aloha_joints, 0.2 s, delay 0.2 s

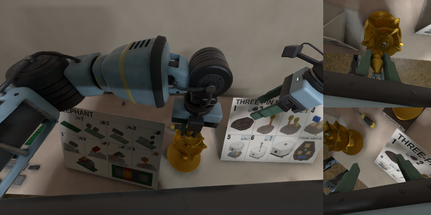R joints 85 80 -45 130 -80 86 3, 386 -313 322, 26 29 -92, 73 -68 -1, 78. L joints 112 -2 -84 98 -86 95 88, 343 -97 264, -1 0 -100, -22 -98 0, 25. Torso joints 463. Base. Head -3 49. Camera 156 -4 598, 66 -3 -75, -5 -100 0
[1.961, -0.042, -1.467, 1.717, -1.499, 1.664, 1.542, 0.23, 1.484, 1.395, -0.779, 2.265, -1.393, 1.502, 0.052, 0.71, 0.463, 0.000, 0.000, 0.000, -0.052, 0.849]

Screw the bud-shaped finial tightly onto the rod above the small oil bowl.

[1.961, -0.040, -1.465, 1.718, -1.498, 1.664, 1.541, 0.00, 1.475, 1.465, -0.766, 2.245, -1.411, 1.502, 0.117, 0.71, 0.463, 0.000, 0.000, 0.000, -0.055, 0.849]
